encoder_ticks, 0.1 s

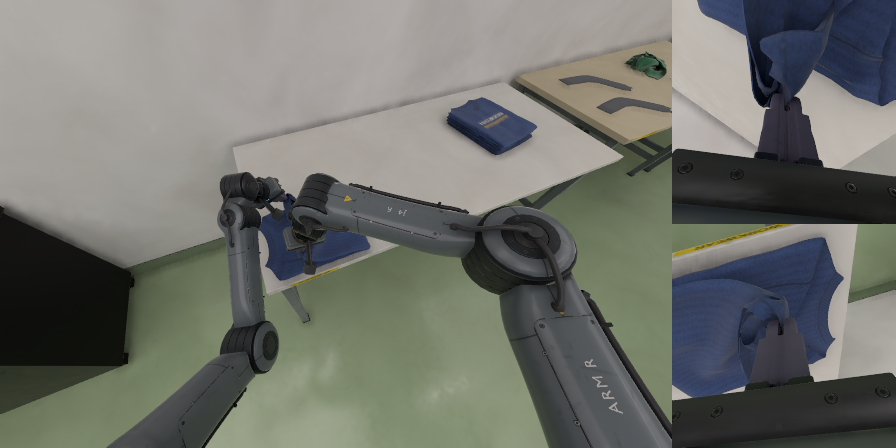R joints 93 -2 -100 77 -63 0 143, 512 141 936, 15 28 -95, -46 87 18, 3. L joints 33 -11 18 87 -10 -85 28, 689 236 935, 56 -20 -81, -41 78 -47, 3. Torso joints 396. Base. Head 6 57. Camera 229 7 1516, 54 5 -84, 10 -100 0
3108,2029,905,2920,1334,2046,3675,3,2423,1920,2256,3036,1938,1077,2369,3,396,0,0,2048,2113,2701

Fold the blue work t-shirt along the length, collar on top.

3094,1987,888,2888,1331,2028,3679,0,2414,1892,2326,3037,1913,1097,2334,1,396,0,0,2048,2112,2701
